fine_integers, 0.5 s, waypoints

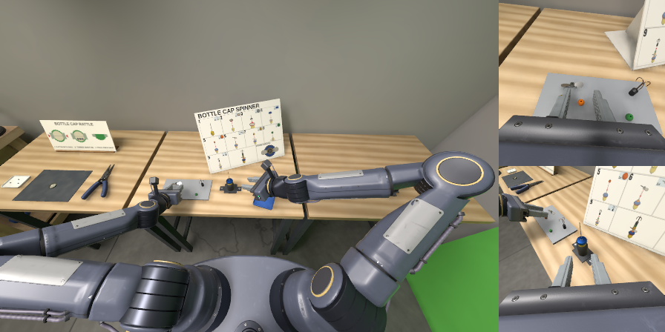R 419 19 134, 45 68 -57, 83 -55 0, 31. L 448 345 44, 82 2 -57, 2 -100 0, 38. Base. Camera 49 3 685, 64 2 -77, 3 -100 0
41899,1891,13433,-21641,-11649,-11275,3064,44762,34523,4416,-27720,-303,-14450,3792,0,0,0

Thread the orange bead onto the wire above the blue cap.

41907,1872,13413,-21639,-11644,-11274,3064,44881,34458,3089,-27731,-309,-14440,2092,-15,-14,-5
